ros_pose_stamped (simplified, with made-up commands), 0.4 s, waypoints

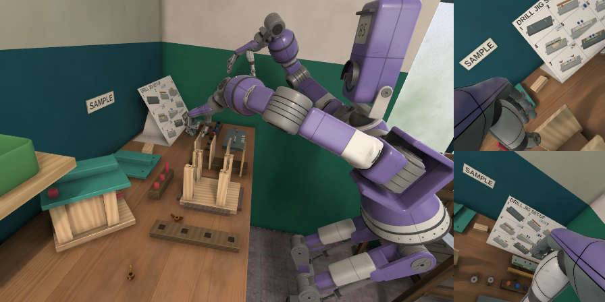R 527 -303 366, 0 0 -100, 97 -26 0, 96, tips 15 -12 123, 21 106 124, 4 106 125, -13 107 122. L 654 -84 151, 5 -1 -100, -99 16 -5, 22, tips 15 -28 124, 24 -65 125, 6 -65 125, -10 -40 66. Base. Camera 472 753 516, 6 -89 -45, -99 -12 11
right_pose: {position: {x: 0.5273, y: -0.3035, z: 0.3659}, orientation: {x: -0.794, y: -0.608, z: 0.000, w: 0.001}}
right_gripper: {position: 0.0960}
right_thumb: {thumb_x: 0.0149, thumb_y: -0.0120, thumb_z: 0.1231}
right_index: {index_x: 0.0211, index_y: 0.1057, index_z: 0.1242}
right_middle: {middle_x: 0.0039, middle_y: 0.1063, middle_z: 0.1253}
right_ring: {ring_x: -0.0125, ring_y: 0.1067, ring_z: 0.1216}
left_pose: {position: {x: 0.6544, y: -0.0841, z: 0.1511}, orientation: {x: -0.649, y: 0.760, z: -0.020, w: 0.016}}
left_gripper: {position: 0.0222}
left_thumb: {thumb_x: 0.0150, thumb_y: -0.0282, thumb_z: 0.1243}
left_index: {index_x: 0.0241, index_y: -0.0653, index_z: 0.1252}
left_middle: {middle_x: 0.0063, middle_y: -0.0654, middle_z: 0.1255}
left_ring: {ring_x: -0.0099, ring_y: -0.0401, ring_z: 0.0657}
base: {forward: 0.0000, left: 0.0000, turn_left: 0.000}

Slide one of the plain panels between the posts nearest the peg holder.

right_pose: {position: {x: 0.5275, y: -0.3034, z: 0.3656}, orientation: {x: -0.790, y: -0.613, z: 0.001, w: 0.001}}
left_pose: {position: {x: 0.6581, y: -0.1089, z: 0.1488}, orientation: {x: -0.706, y: 0.708, z: -0.020, w: 0.019}}
left_gripper: {position: 0.0220}
left_thumb: {thumb_x: 0.0151, thumb_y: -0.0285, thumb_z: 0.1249}
left_index: {index_x: 0.0236, index_y: -0.0647, index_z: 0.1252}
left_middle: {middle_x: 0.0063, middle_y: -0.0656, middle_z: 0.1255}
left_ring: {ring_x: -0.0099, ring_y: -0.0404, ring_z: 0.0660}
base: {forward: 0.0003, left: -0.0005, turn_left: 0.000}
